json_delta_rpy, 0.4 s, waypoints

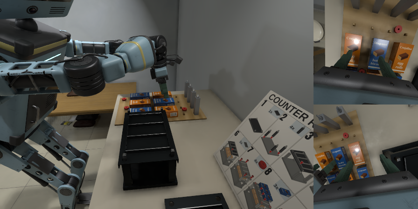R 648 -36 991, 20 1 -98, 0 -100 -1, 81. L 649 158 916, 20 1 -98, 0 -100 -1, 77. Base. Camera 588 -733 1307, 2 88 -48, 100 -4 -2

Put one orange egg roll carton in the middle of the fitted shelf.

{"right": {"position": {"x": -0.9, "y": -0.7, "z": 0.7}, "rotation": {"roll": -0.1, "pitch": -0.1, "yaw": 0.0}}, "left": {"position": {"x": -1.0, "y": -0.8, "z": 0.7}, "rotation": {"roll": -0.1, "pitch": 0.0, "yaw": -0.1}}, "base": {"forward": 12.6, "left": 14.8, "turn_left": 3.1}}
